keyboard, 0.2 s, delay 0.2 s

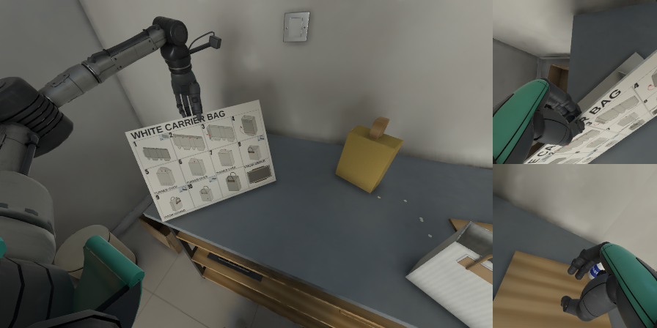R 617 357 84, -3 95 31, 51 -25 82, 34, tips 15 22 124, 24 71 125, 6 71 125, -10 40 66, -21 39 60. L -169 263 536, 11 89 -44, 24 -45 -86, 0, tips 16 -40 124, 21 -53 125, 5 -52 126, -13 -53 120, -28 -50 109. Base. Head 30 34. Camera 530, -5 66 75, 100 7 0

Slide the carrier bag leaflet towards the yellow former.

R> x1 L> d22 s11 e5
